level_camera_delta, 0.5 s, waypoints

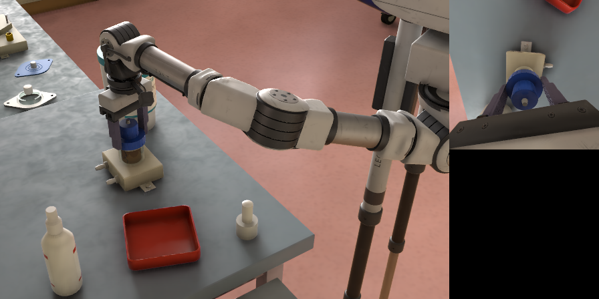R -205 747 1085, -1 100 -1, -63 -1 -77, 67. Camera 845, 0 59 81, 100 0 0

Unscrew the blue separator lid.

R495500503503368499490
